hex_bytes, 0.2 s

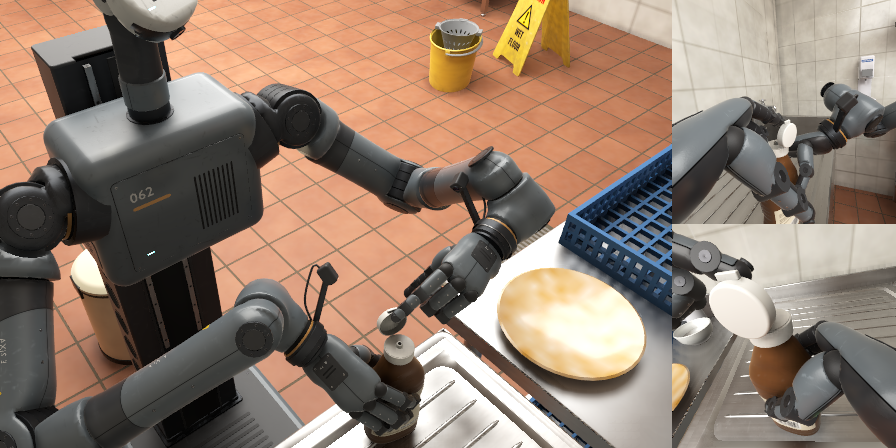R 90 736 488, 66 69 30, 41 1 -91, 43, tips 17 17 124, 26 76 125, 6 77 124, -15 75 121. L 104 635 548, -71 67 -22, 18 48 86, 71, tips 17 13 122, 29 -105 124, 6 -44 75, -13 -40 67. Camera 840, 0 67 75, 100 -1 0

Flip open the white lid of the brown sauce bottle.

800800800800800800B5E80080080080080080080080080080080080086587C80E7B583B85A431800800800800800800800800800800800800
